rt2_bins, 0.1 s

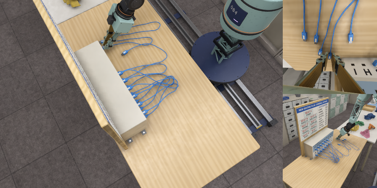R 858 -225 45, 50 -10 -86, 20 98 0, 15. Camera 1017 463 1093, -15 -30 -94, -86 51 -2

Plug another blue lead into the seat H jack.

0 126 144 133 128 127 134 255
